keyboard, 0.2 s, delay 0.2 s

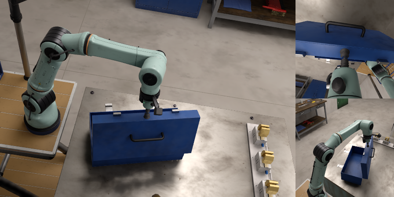R 127 999 743, 3 98 -18, -86 -6 -50, 0. Camera 1326, 10 77 64, 99 -13 0

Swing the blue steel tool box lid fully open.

> d4 f4 s26 i7 j1
